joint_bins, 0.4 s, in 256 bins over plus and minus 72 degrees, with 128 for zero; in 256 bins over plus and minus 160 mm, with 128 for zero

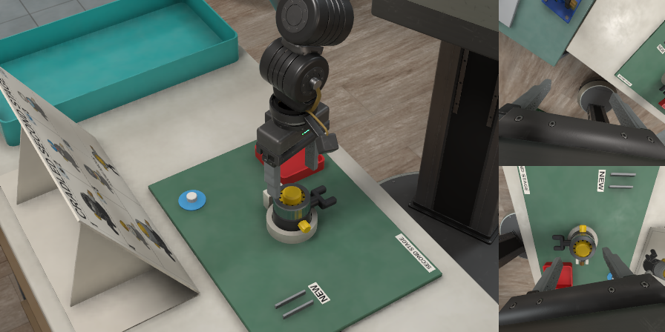R joints 115 2 -116 79 -70 29 86, 572 -57 124, 0 0 -100, 99 -15 0, 75. L joints 138 33 -133 94 -75 37 141, 532 343 239, 0 0 -100, 0 -100 0, 110. Torso joints 624. Camera 1307 438 1024, -56 -44 -70, -59 80 -3

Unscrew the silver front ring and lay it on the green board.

126 128 129 126 126 127 210 174 128 128 128 128 128 128 128 255 128
